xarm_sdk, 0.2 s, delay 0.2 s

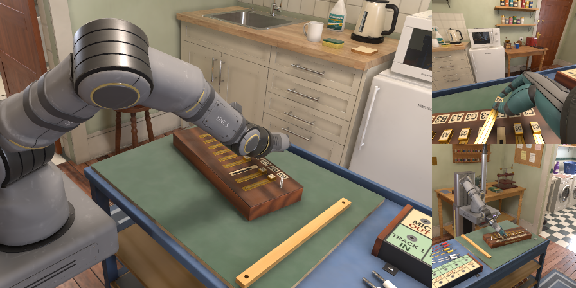R 575 -134 100, 46 56 -68, 79 -61 4, 5, tips 14 26 105, 13 50 106, 5 37 56. Base. Camera -72 -576 540, 63 60 -49, 71 -70 5
arm.set_servo_cartesian([574.6, -134.0, 99.6, 176.9, -46.7, 54.8])
arm.set_gripper_position(55)
arm.move_thumb(14.0, 25.7, 104.7)
arm.move_index(13.0, 49.9, 106.0)
arm.move_middle(5.5, 37.0, 55.8)
base.move(0.0, 0.0, 0.0)

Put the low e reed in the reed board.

arm.set_servo_cartesian([543.1, -127.8, 88.2, 172.9, -49.9, 77.5])
arm.set_gripper_position(0)
arm.move_thumb(15.0, 33.6, 102.7)
arm.move_index(14.0, 42.4, 103.7)
arm.move_middle(5.5, 37.6, 54.7)
base.move(0.0, -0.1, 0.0)
